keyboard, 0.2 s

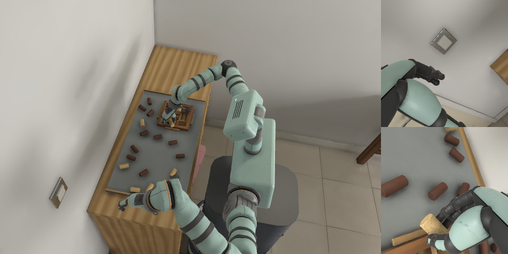R -22 1291 1005, 21 97 9, -89 23 -40, 17, tips 13 22 104, 18 52 105, 4 52 106. L -98 912 366, 0 100 0, 98 0 -18, 81, tips 13 10 103, 18 -89 104, 3 -90 105. Base. Camera 1367, 5 80 60, 100 -7 0

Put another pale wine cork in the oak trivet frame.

R> d6 f1 w54 i1 e13 l4 x15
